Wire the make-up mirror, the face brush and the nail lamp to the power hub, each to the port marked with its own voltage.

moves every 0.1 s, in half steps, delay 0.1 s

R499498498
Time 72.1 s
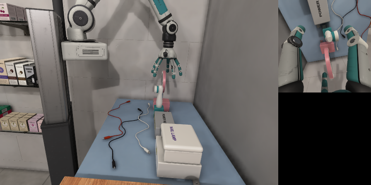C519 R541553483500600500465500594158t500410647i585472647m553573647r447573647l415472647e477412469

R499474498t500504500i496501500m498497500r502497500l504501500
R499438498t500507500i493502500m496494500r504494500l507502500
R498434497t500510500i491503500m494492500r506492500l509503500
R496466498t500510500i491503500m494492500r506492500l509503500
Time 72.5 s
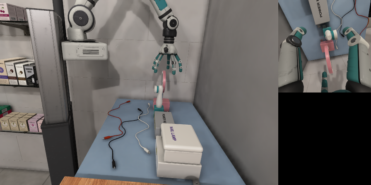C519 R541545483500600500465500594152t500416647i580474647m550568647r450568647l420474647e474410468

R499492498t500509500i490503500m494492500r506492500l510503500
Rt500506500i490504500m494491500r506492500l510504500
Rt500505500i490504500m494491500r506491500l510504500
Rt500505500i490503500m494491500r506491500l510504500
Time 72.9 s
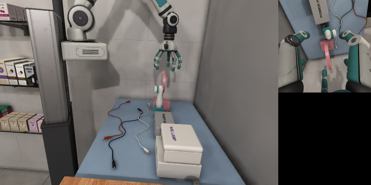C519 R541543483500600500465500594128t500426647i568478647m542558647r458558647l432478647e471408467

Rt500506500i490503500m493491500r507491500l510503500
R495498496t500507500i489503500m493491500r507491500l511503500
R497498495t500508500i489503500m493491500r507491500l511503500
Rt500509500i489504500m493491500r507491500l511503500
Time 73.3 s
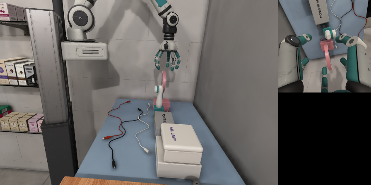C519 R541543482500600500465500594106t500434647i556482647m534547647r466547647l444482647e471408467

R498498497t500509500i489504500m493491500r507491500l511504500
Rt500509500i489504500m493491500r507491500l511504500
Rt500509500i489504500m493490500r507490500l511504500
Rt500510500i489504500m493490500r507490500l511504500 B494499494
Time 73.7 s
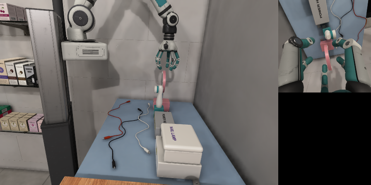C519 R541543482500600500465500594081t500445647i543486647m526537647r473537647l457486647e471408467

Rt500510500i489504500m493490500r507490500l511504500 B482498483
Rt500511499i489503499m493490499r507490499l512504499 B468498469
Rt500511499i488503499m493490499r507490499l512503499 B456498458
Rt500511500i488503500m493490500r507490500l512503500 B446497449
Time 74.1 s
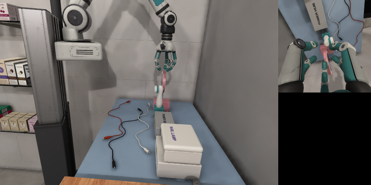C519 R534543471500600500471500596053t500458647i530490647m518525647r482525647l470491647e465408461

Rt500511500i491503500m497496500r503496500l505501500 B440496443
Rt500511500i496502500m497496500r503496500l505502500 B437497439
Rt500511500i497501500m498497500r502497500l504501500 B438498439
Rt500505499i496501498m498497498r502497498l504502498 B441498442
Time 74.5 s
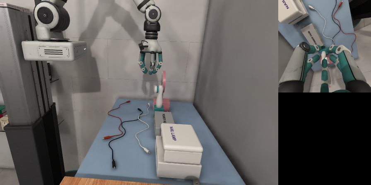C519 R511543440500600500488500599033t500472647i521493647m513518647r487518647l478493647e442408444

Rt500511494i481506490m489484490r512484490l519506490 B448497449
Rt500502500i499500500m500499500r501499500l501500500 B458497458
Rt500501501i504499502 B470498470
Rt500498503 B483499483
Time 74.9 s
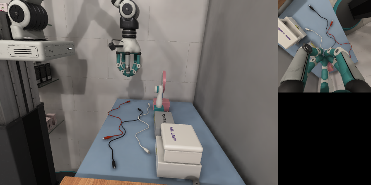C519 R488543419500600500502500600016t500480645i512495644m508511644r492511644l487495644e420408432

Rt500504498i494502497m496495497r504495497l506502497
Rt500515492i478507486m486482486r513482486l521508486
Rt500501501i502499501m501502501r498502501l497500501
hold
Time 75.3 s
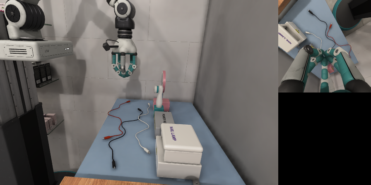C519 R486543417500600500504500600006t500486642i508496641m506508642r494508641l492496641e416408430

hold
hold
Ri502500501
Rt500499500
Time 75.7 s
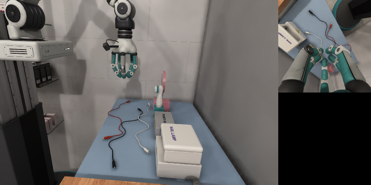C519 R486543417500600500504500600022t500481647i518494646m511515646r488516646l481494646e416408430

hold
hold
hold
hold
R498500499500502500500
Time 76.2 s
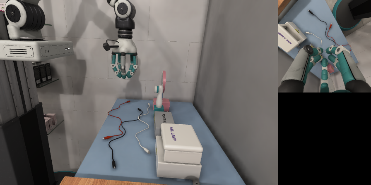C519 R486543417500600500504500600023t500480647i519494647m512516646r488516646l481494646e416408430

R501504503501506498500
R502506504499508497500
R501508506499512497500
R503510507500514496500
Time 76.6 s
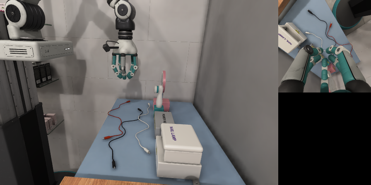C519 R487544417501600500509500600023t500480647i519494647m512516647r488516646l481494646e416409430

R503514509500516496500
R505516510502520494500
R507518512502524494500
R509520513502526494500
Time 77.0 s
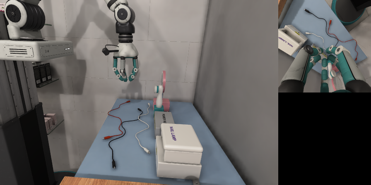C519 R488548420504600500522499598023t500480647i519494647m512516647r488516646l481494646e418409430

R507522514503528492500
R508524517503530492500
R508524517503534492500
R509526520504536491500
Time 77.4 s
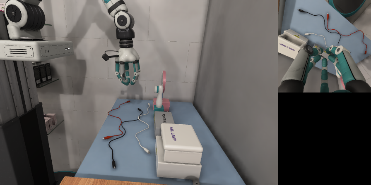C519 R491553423509600500542496590023t500480647i519494647m512516647r488516646l481494647e421411431

R509528520507538490500
R509528520507540490500
R508530522507542490500
R508530522508544488500
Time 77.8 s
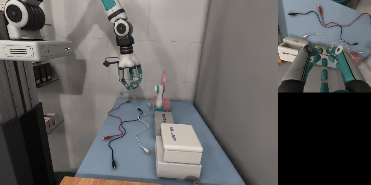C519 R493559428516599500566489574023t500480647i519494647m512516647r488516646l481494647e425414432

R506530523510546488500
R506530523512546489500
R505530522512548489500
R503530521513550487500
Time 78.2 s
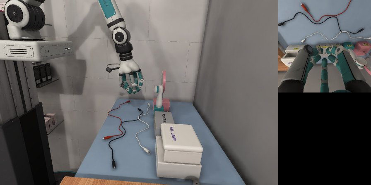C519 R496566433524597500586479547023t500480647i519494647m512516647r488516647l481494647e429417435

R502528523515550488500
R500528522516550486500
R499528523516550486500
R498526522518550488500
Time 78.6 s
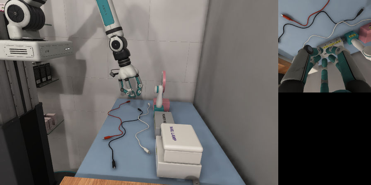C519 R497573438533594500594467510023t500480647i519494647m512516647r488516647l481494647e433420437

R499524523520550487500
R498524522521550485500
R495524518523550486500
R494522517523550486500
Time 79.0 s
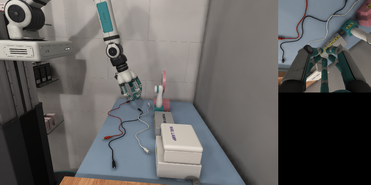C519 R497579443542591499586460470023t500480647i519494647m512516647r488516647l481494647e438425441

R492520516523550486500
R490518515523548486500
R489518514525546487500
R490514512526544486500
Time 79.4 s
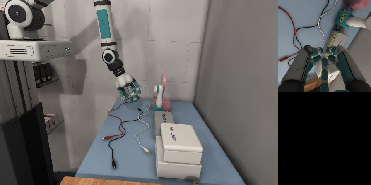C519 R496583446550587498565461435023t500480647i519494647m512516647r488516647l481494647e441429445

R490514512526542486500
R489512510526540486500
R487512509526538486500
R487508509526538486500
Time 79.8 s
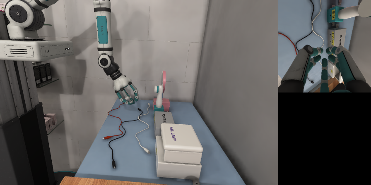C519 R494586449558582497538470412023t500480647i519494647m512516647r488516647l481494647e444433448

R486508507526536489500
R487506506526532489500
R487504506524530489500
R488502504522528488500
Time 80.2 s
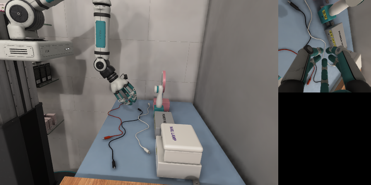C519 R492588451564577496511486402023t500480647i519494647m512516647r488516647l481494647e447438452

R488504504522526488500
R488504504521524490500
R489500502520522491500
R489500502520520491500
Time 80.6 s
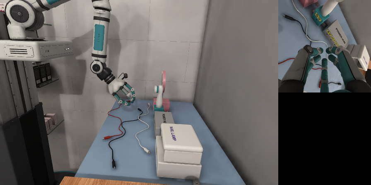C519 R490589452569572495492502400023t500480647i519494647m512516647r488516647l481494647e448441455

R489500502517518492500
R489500502514514493500
R490498501513512494500
R493498500512512496500
